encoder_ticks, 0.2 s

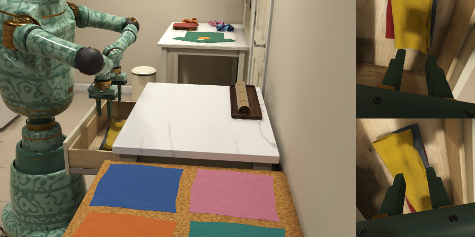R joints 90 25 -112 124 94 -88 42, 323 -75 818, 0 0 -100, -100 3 0, 30. L joints 86 35 -109 130 91 -92 36, 320 121 817, 1 0 -100, -100 3 -1, 29. Torso joints 296. Base. Camera 791 -1621 1461, -9 92 -38, 99 11 2
3069,2328,773,3461,3113,1049,2524,30,3023,2447,802,3524,3080,997,2453,29,296,0,0,2048

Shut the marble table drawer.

3068,2327,773,3462,3111,1049,2526,30,3025,2445,802,3525,3081,994,2457,29,296,0,0,2048
